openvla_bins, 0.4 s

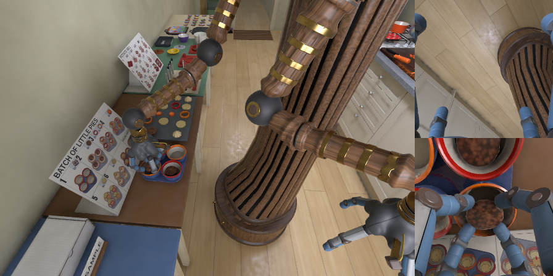R -269 126 973, 1 70 72, -82 42 -39, 48, tips 0 -33 179, 35 0 178, 0 35 178, -34 1 178. L 440 287 573, 1 70 72, -100 8 -6, 195, tips 0 110 179, 110 0 179, 0 -110 179, -110 0 179. Base. Camera 841, -1 -70 -72

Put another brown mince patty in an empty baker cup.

128 124 123 128 128 128 71 128 124 129 133 128 129 128 132 129 124 128 129 128 128 128 128 128 128 255 128 128 128 128 128 128 128 128 128 128 128 128 128 128 128
